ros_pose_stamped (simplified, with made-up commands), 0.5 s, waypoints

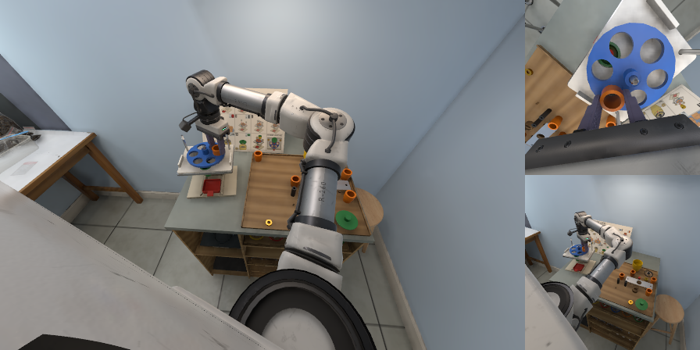R 636 395 983, 0 0 -100, 16 99 0, 37. Base. Camera 242 33 1400, 61 28 -74, 41 -91 0
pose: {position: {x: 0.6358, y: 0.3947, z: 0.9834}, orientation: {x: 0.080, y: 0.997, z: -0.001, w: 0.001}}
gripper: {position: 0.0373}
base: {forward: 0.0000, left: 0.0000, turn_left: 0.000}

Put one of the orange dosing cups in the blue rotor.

pose: {position: {x: 0.6358, y: 0.3947, z: 0.9835}, orientation: {x: 0.079, y: 0.997, z: -0.001, w: 0.001}}
gripper: {position: 0.0523}
base: {forward: -0.0004, left: 0.0001, turn_left: 0.000}
